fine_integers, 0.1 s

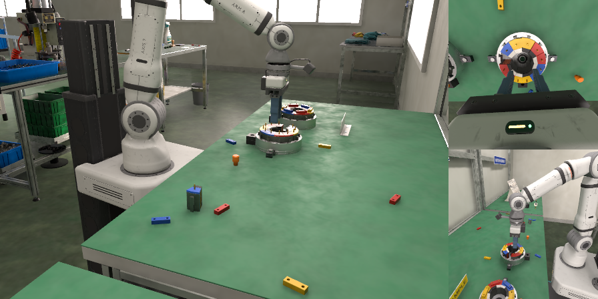R 399 190 93, 0 0 -100, 26 -97 0, 40. Base. Camera 848 -796 389, -50 79 -35, 84 54 1
39897,19048,9300,-31147,-4087,32,4038,0,0,0

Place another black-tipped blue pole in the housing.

40333,12509,9327,-31413,-221,34,1638,18,1,3
